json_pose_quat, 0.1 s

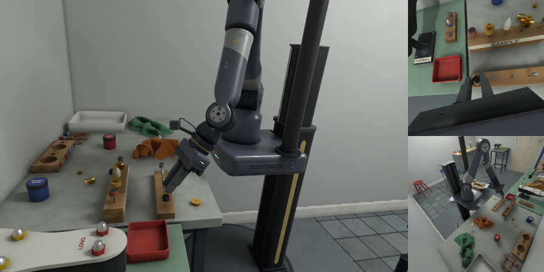R 368 292 889, 58 9 -81, 17 -99 1, 21. Base. Camera 430 864 1242, -23 -91 -35, -97 22 8
{"arm": {"position": [0.368, 0.292, 0.889], "rotation": [0.023, -0.947, -0.080, -0.310], "gripper": 0.021}, "base": [0.000, 0.000, 0.000]}

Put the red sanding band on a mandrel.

{"arm": {"position": [0.375, 0.295, 0.883], "gripper": 0.000}}
